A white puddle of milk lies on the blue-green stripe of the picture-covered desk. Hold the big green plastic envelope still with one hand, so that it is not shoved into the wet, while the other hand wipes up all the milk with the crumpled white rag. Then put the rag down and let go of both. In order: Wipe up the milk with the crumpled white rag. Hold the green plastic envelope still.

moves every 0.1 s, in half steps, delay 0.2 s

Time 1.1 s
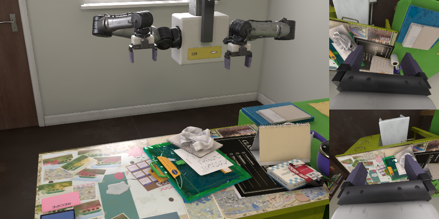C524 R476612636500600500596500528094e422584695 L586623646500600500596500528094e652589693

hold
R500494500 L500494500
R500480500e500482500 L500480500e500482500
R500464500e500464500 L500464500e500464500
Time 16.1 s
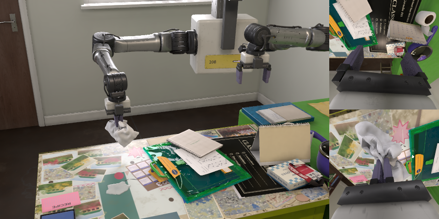C524 R453659564500600501597500526004e431596640 L584613565500600500600500509094e658579597

B558512480
B562513478
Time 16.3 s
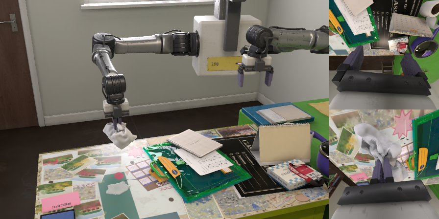C524 R453659556500600501597500524004e433596633 L584613553500600500600500506094e659579584

B562515478
B560516478
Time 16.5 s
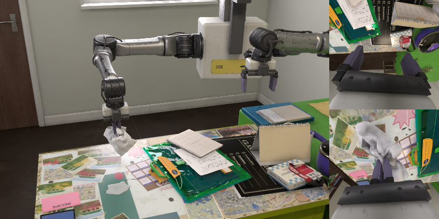C524 R453659547500600501598500520004e435596624 L584613540500600500600500503094e659579569

B555515480
B547514483
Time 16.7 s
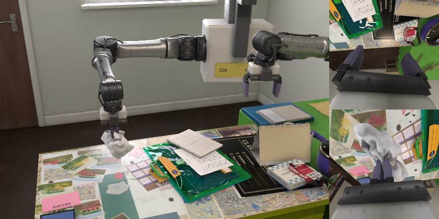C524 R453659538500600500598500517004e438596616 L584613526500600500600500500094e660579553

B538512486
B527508490
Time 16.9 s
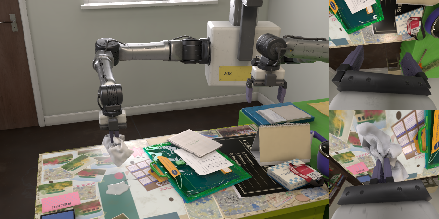C524 R453659530500600500599500515004e440596610 L584613516500600500600500497094e661579540

B515504494
hold
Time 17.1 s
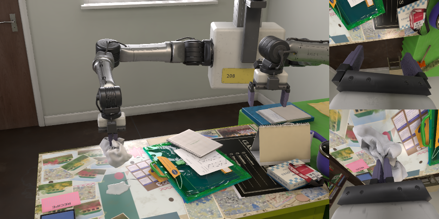C524 R453659526500600500599500513004e441596605 L583613509500600500600500495094e661579533

hold
hold
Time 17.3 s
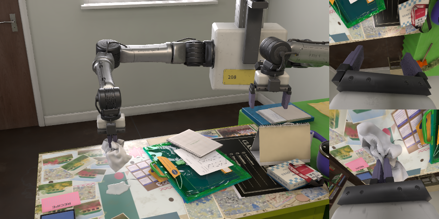C524 R453658525500600501599500513004e441596605 L583613508500600500600500495094e660579531

hold
hold
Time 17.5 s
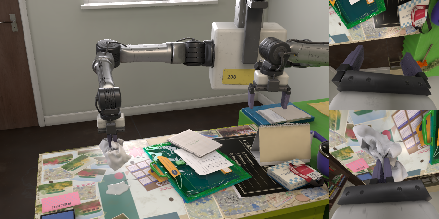C524 R453659527500600501599500513004e441596605 L583613509500600500600500495094e660579531

hold
hold
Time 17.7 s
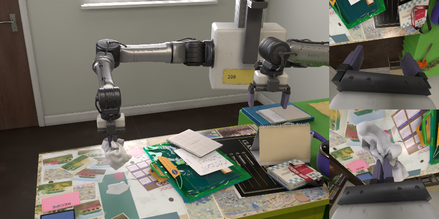C524 R453659526500600501599500513004e441596605 L583613509500600500600500495094e660579531

hold
hold
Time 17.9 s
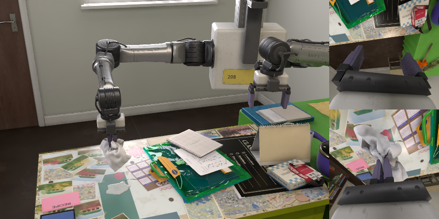C524 R453659526500600501599500513004e441596605 L583613509500600500600500495094e660579531

hold
hold
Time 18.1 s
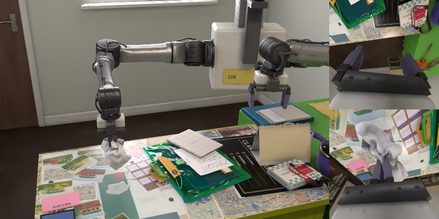C524 R453659526500600501599500513004e441596605 L583613509500600500600500495094e660579531

hold
hold
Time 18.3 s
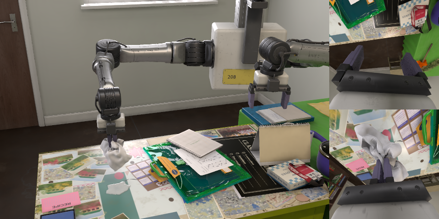C524 R453659526500600501599500513004e441596605 L583613509500600500600500495094e660579531

hold
R500502500 L490512503
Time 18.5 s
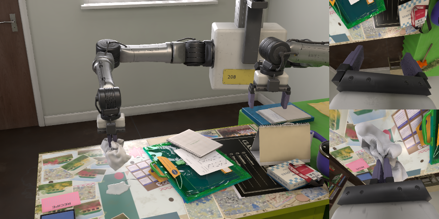C524 R453659526500600501599500513004e441596605 L583613509500600500600500495094e660579531

R500504500 L479528509
R500506500 L464548513500502500500
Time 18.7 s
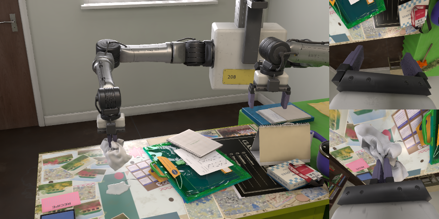C524 R453659526500600501599500513004e441596605 L582614509500600500600500495094e660580531

R500508500 L453562517
R500510500 L442572521500502500500
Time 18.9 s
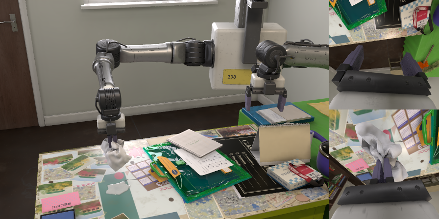C524 R453659526500600501599500513004e441596605 L579619510500600500600500495094e657582530

R499510498 L441576522500504500500
R499512498 L439578523
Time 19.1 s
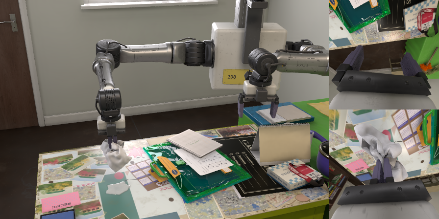C524 R453661526500600501599500513004e441596604 L573626512500600500600500494094e652586529

R500516500 L439578523500502500500e445536498
R500518500 L439578520498502501500
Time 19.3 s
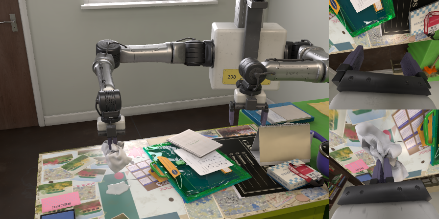C524 R453662526500600501599500513004e441596604 L566635515500600500600500493094e646591529

R500518500 L439578520498504501500
R500518500 L439580523
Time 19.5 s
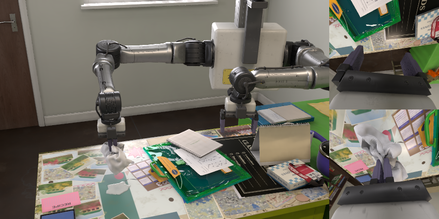C524 R453664526500600501599500513004e441596604 L559643517500600500600500492094e640595529

R500520500 L439578523500502500500
R502520499 L441578522500502500500
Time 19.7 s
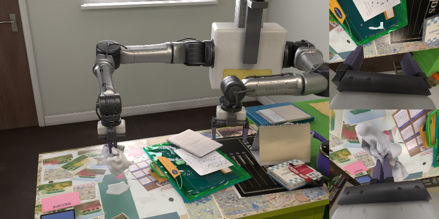C524 R453666526500600501599500513004e442597603 L553652519500600500600500490094e634600529

R502520499 L445578521500504500500e444542517
R502518499 L455580518e453542517
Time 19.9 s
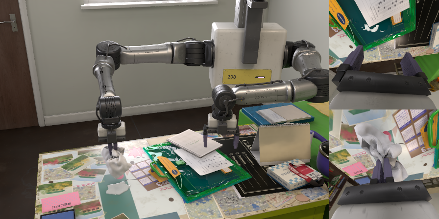C524 R453668526500600501599500512004e442597603 L546661522501600500599499490094e627605531

R500516500 L469580512e467544516
R500512500 L484578505e480542513
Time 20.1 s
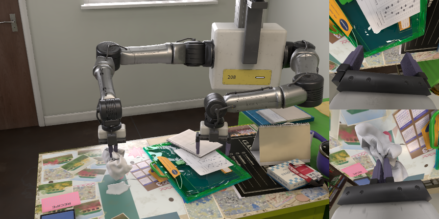C524 R453670526500600501599500513004e442598602 L541669524501600500599499488094e621610533

R502512499 L496574501
R502510499 L502558499
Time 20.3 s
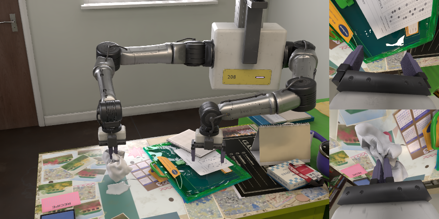C524 R453672526500600501599500513004e442598602 L539678525501600500599499488094e618615534

R500510500 L500544500
R500508500 L500534500
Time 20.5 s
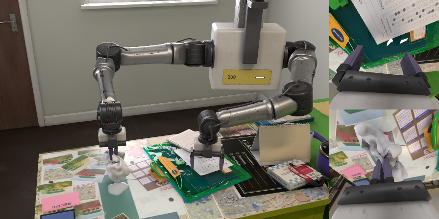C524 R453673525500600501599500513004e442598601 L539685525501600500599499489094e617619535

R500504500500498500500 L500528500
R500502500 L500514500
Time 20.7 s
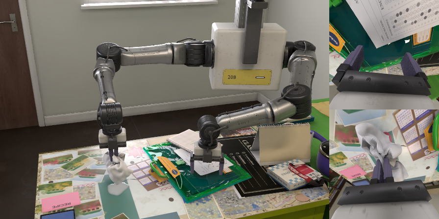C524 R453674525500600501599500513004e442599601 L539689525501600500599499488094e617621536

L500504500
hold
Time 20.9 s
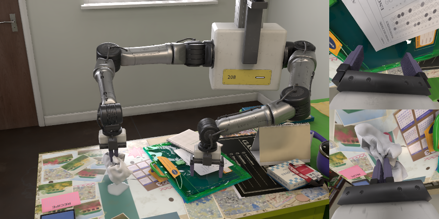C524 R453674525500600501599500514004e442599601 L539691525501600500599499488094e617622536

hold
L500500500
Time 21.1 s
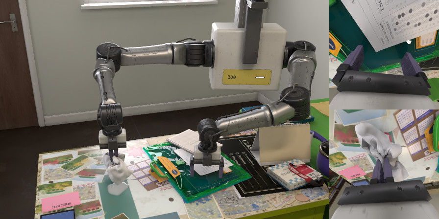C524 R453674525500600501599500514004e442599601 L539690525500600500599500488094e617622536

hold
hold
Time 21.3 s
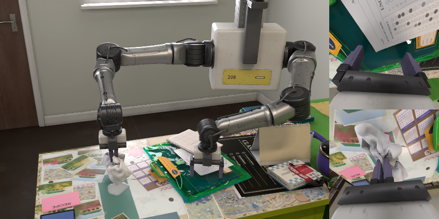C524 R453674525500600501599500514004e442599601 L539690525500600500599500488094e617622536

hold
hold
